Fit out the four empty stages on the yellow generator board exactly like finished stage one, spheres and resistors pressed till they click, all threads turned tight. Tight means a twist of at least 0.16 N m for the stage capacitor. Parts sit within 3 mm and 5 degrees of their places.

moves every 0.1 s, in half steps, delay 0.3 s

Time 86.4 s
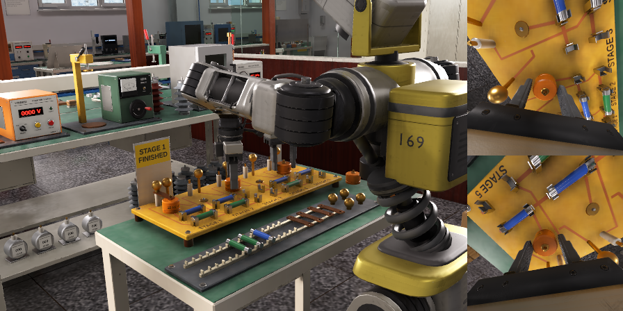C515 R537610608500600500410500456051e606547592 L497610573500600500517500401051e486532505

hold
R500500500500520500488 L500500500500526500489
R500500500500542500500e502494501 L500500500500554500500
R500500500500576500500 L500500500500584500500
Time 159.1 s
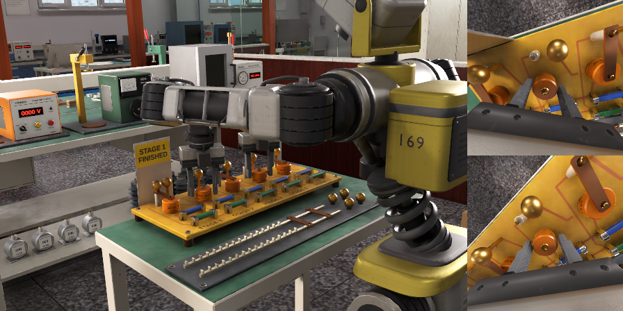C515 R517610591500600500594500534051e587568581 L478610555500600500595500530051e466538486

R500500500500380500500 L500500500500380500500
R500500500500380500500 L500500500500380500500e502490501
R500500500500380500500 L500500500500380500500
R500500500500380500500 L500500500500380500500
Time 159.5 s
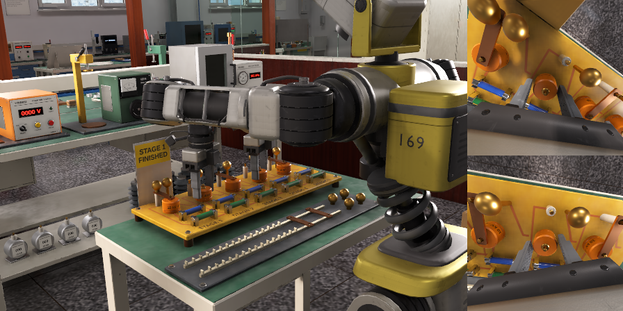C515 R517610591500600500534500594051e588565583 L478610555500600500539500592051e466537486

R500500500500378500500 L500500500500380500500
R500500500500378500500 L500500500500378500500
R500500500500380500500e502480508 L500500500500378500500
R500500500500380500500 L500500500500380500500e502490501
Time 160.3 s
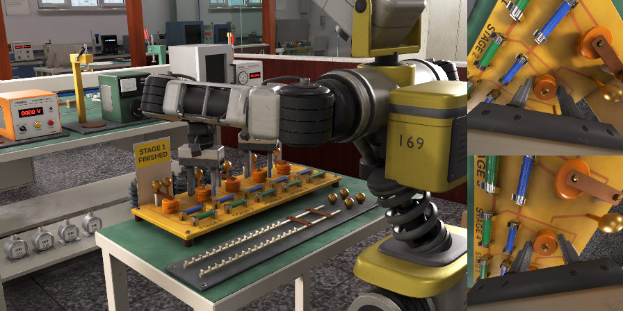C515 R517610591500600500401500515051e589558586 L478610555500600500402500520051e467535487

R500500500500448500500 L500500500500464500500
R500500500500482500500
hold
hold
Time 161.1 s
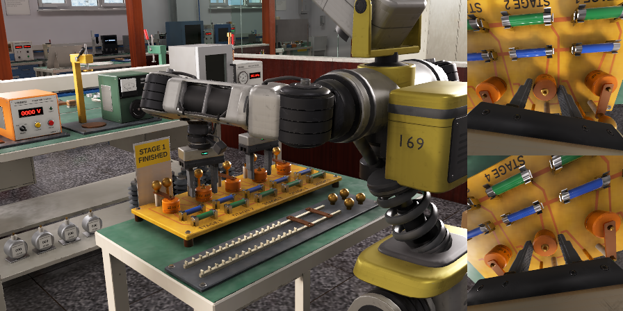C515 R517610591500600500416500445051e589556587 L478610555500600500409500459050e467534487

R500500500500620500500 L500502500500618500495
R500502500500620500500 L500502500500620500500
R500500500500620500500 L500502500500620500500
R500500500500620500500 L500502500500620500500e499502497
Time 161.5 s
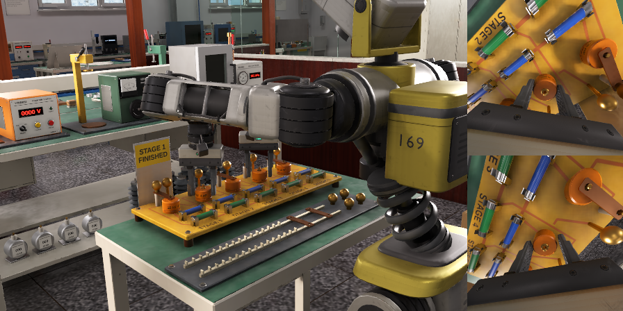C515 R517610591500600500402500517048e589558586 L478610555500600500403500523044e467535487

R500500500500620500495 L500502500500622500500
R500500500500622500500 L500502500500622500500
R500500500500622500500e498512496 L501502498500620500500
R500500500500620500500 L501502498500620500500
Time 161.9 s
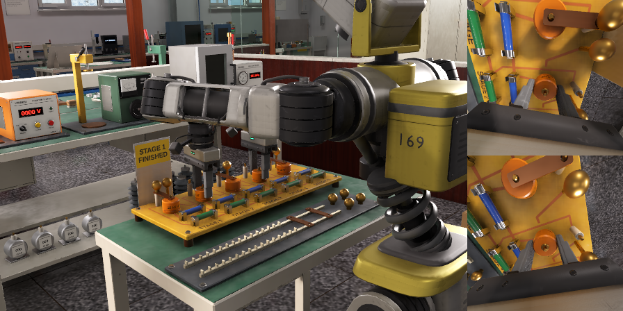C515 R517610591500600500451500587043e589561585 L478610555500600500456500590043e467536487

R500500500500620500500 L501502498500622500500
R500500500500620500500 L501502498500622500500
R500502500500620500500 L501502498500620500500
R500502500500618500500 L501502498500616500500e499496502
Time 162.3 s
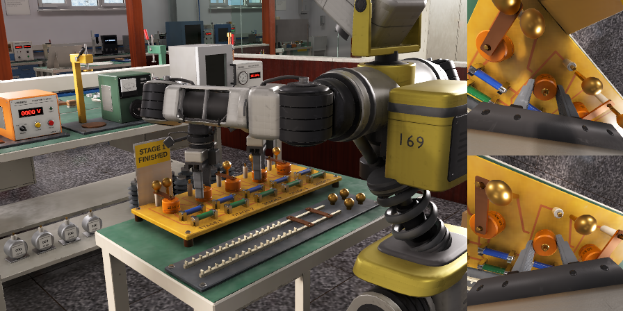C515 R517610591500600500537500593043e588564584 L478610555500600500542500591043e466537486

R500502500500608500500e497512493 L501502498500594500500
R500502500500590500500 L501502498500568500500
R500502500500554500500 L501502498500536500500
R500502500500520500500
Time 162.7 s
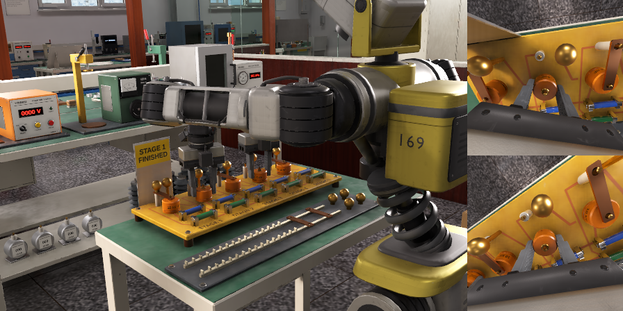C515 R517610591500600500595500532043e587568582 L478610555500600500596500528043e466538486

hold
hold
R500502500500464500510 L501502498500478500510
R500500500500426500508 L501502498500450500508
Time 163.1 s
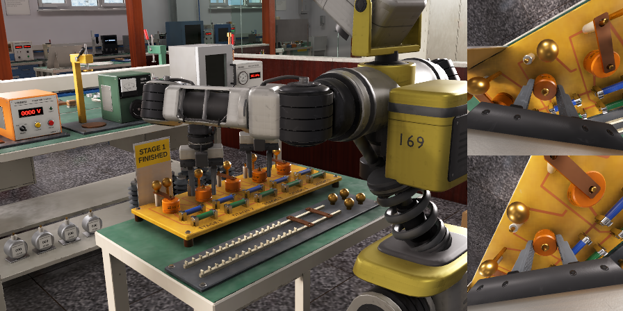C515 R517610591500600500600500499043e587569581 L478610555500600500600500506043e466537486

R500500500500398500500 L501500498500416500500
R500500500500386500500 L500498500500392500500
R500500500500382500500 L499500502500382500500
R500498500500380500500 L499500502500380500500
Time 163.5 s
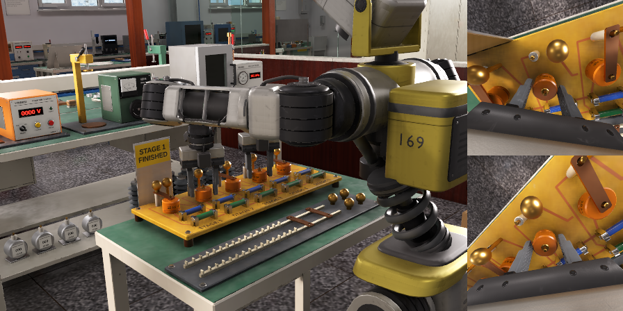C515 R517610591500600500594500534051e587568581 L478611555500600500595500530051e466537486

R500500500500378500500e502478511 L500500500500380500500
R498500499500380500500 L500500500500380500500
R500500500500380500500 L500500500500380500500
R500500500500380500500 L500498500500380500500
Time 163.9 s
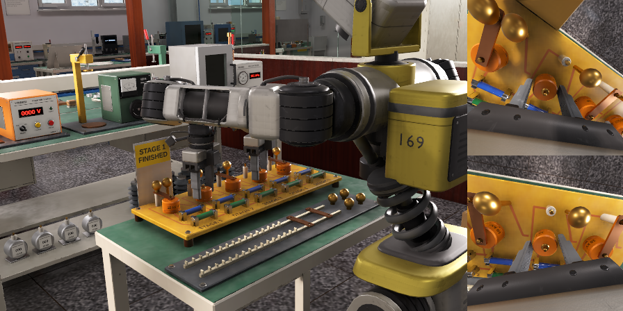C515 R517610591500600500534500594051e588565583 L478610555500600500539500592051e467537486

R500498500500380500500 L500500500500378500500e502490501
R500500500500380500500 L500500500500378500500
R500500500500380500500 L500500500502380501500
R500500500500380500500 L500500500500380500500
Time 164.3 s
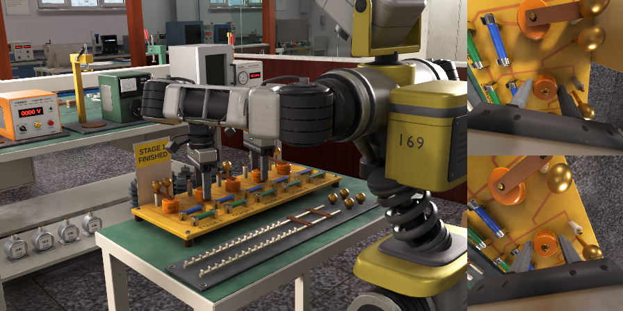C515 R517610591500600500449500586051e589561585 L478610555500600500454500589051e467537487

R500498500500378500500 L500500500500380500500
R500500500500380500500e501482506 L500500500500384500500
R500500500500392500500 L500500500500406500500
R501500503500412500500 L500500500500432500500
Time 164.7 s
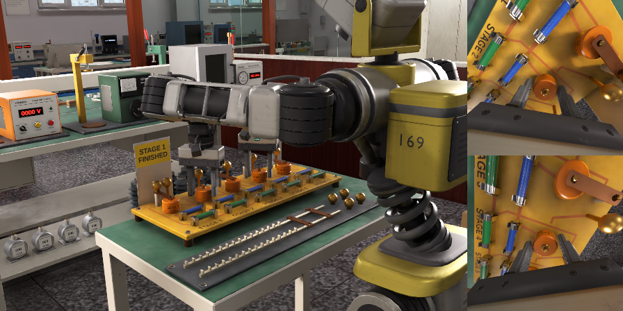C515 R517610591500600500403500526051e589559586 L478610555500600500405500531051e467535487

R500500500500448500500 L500500500500464500500
R500500500500480500500
hold
hold
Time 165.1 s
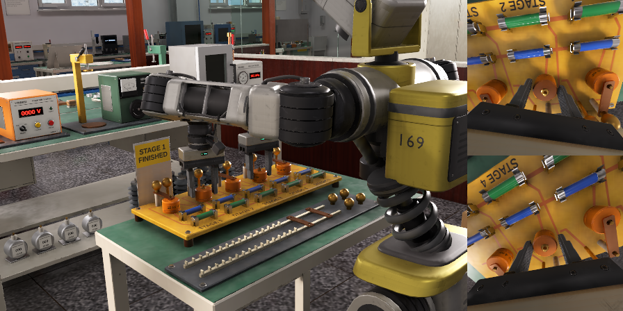C515 R517610591500600500416500446051e589556587 L478610555500600500409500459051e467535487

R500500500500538500488 L500500500500524500488
R500500500500576500500 L500500500500550500500e502496504
R500500500500600500500 L500500500500582500500
R500500500500612500500 L500500500500606500500
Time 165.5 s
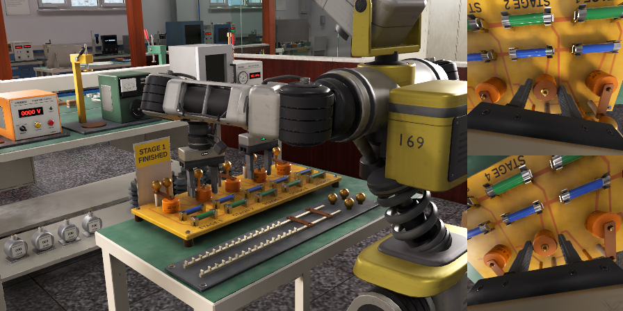C515 R517610591500600500418500443051e589556587 L478610555500600500409500458051e467535487

R500500500500620500495e499508497 L500500500500618500500
R500500500500622500500 L500500500500620500495
R500500500500620500500 L500500500500620500500
R500500500500620500500 L500500500500620500500
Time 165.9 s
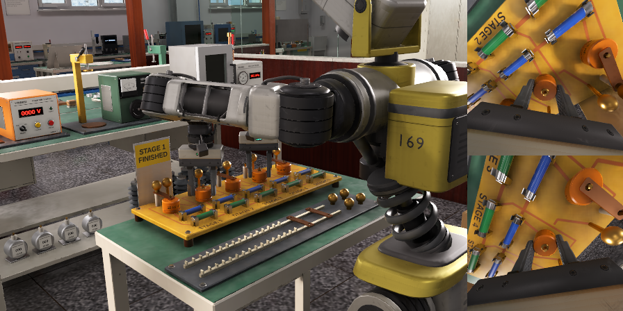C515 R517610591500600500401500517043e589558586 L478610555500600500403500523043e467535487

R500500500500620500500 L500500500500622500500
R500500500500620500500 L500500500500622500500
R500500500500622500500e496512495 L501500498500620500500
R500500500500622500500 L501500498500620500500
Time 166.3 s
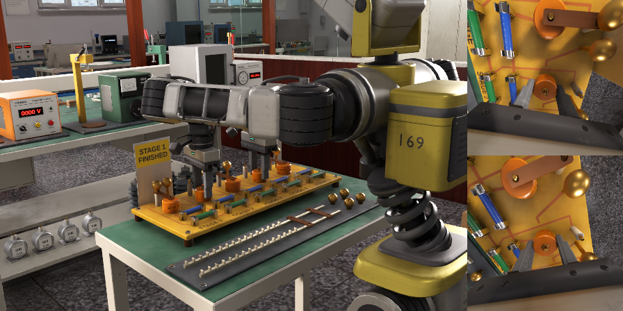C515 R517610591500600500451500587043e589561585 L478610555500600500456500590043e467536487

R500500500500620500500 L501500498500620500500
R500500500500620500500 L501500498500622500500e499498502
R500500500500620500500 L501500498500622500500
R500500500498618499500e496512492 L501500498500616500500
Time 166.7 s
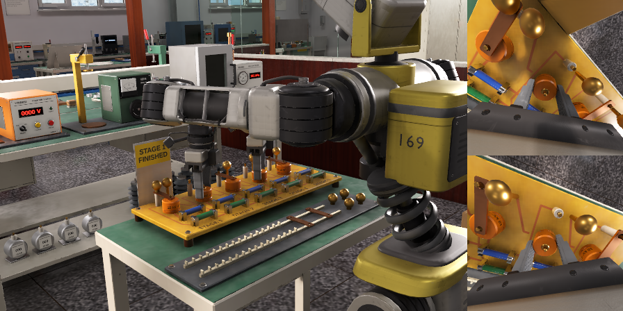C515 R517610591500600500537500593043e589564584 L478610555500600500542500591043e466538486

R500500500498608499500 L501500498500594500500
R500500500500590500500 L501500498500568500500
R500500500500554500500 L501500498498536499500
R500500500500520500500
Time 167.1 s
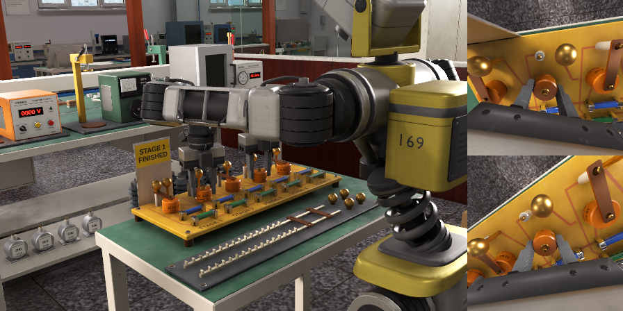C515 R517610591500600500595500532043e588567582 L478610555500600500596500528043e466538486

hold
L501500498500500500500
hold
hold
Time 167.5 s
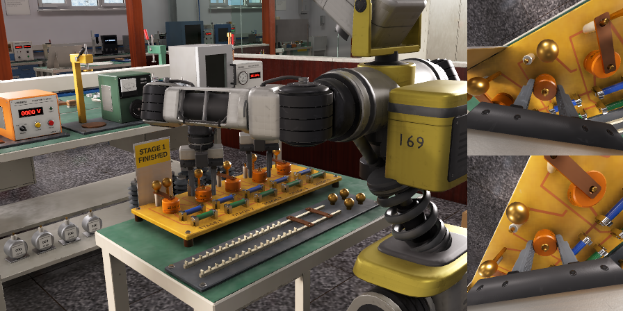C515 R517610591500600500600500499043e587569581 L478610555500600500600500506043e466538486

R500500500500464500510 L501500498500476500510
R500500500500426500508 L501500498500450500508
R500500500500400500500 L500500500500418500500
R500500500500386500500 L500500500500394500500
R500500500500380500500e504478512 L500500500500382500500
R500500500500380500500 L500500500500380500500
